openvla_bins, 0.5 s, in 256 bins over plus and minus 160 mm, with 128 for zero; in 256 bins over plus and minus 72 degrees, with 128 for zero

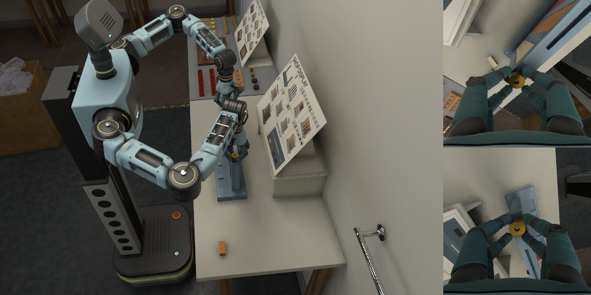R 50 27 1252, 4 68 73, -98 -13 17, 16, tips 18 -16 131, 19 16 131, -19 16 131, -19 -16 131. L 23 -187 1454, 4 68 73, -68 55 -48, 16, tips 19 16 131, 19 -16 131, -19 -16 131, -19 16 131. Base. Camera 1180, -4 -68 -73

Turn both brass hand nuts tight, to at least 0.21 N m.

128 128 128 124 63 58 10 128 132 128 128 123 128 128 125 127 128 132 128 128 128 129 124 63 58 11 128 124 128 128 132 128 128 134 129 128 124 128 128 128 128
